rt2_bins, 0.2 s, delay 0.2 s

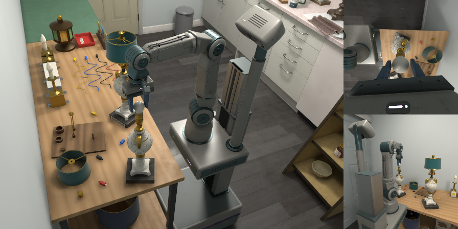R 416 84 426, 0 0 -100, 100 9 0, 53. Base. Camera 708 940 1204, -34 -66 -67, -91 41 5

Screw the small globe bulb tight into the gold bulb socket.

0 128 128 128 128 128 129 164 128 128 128
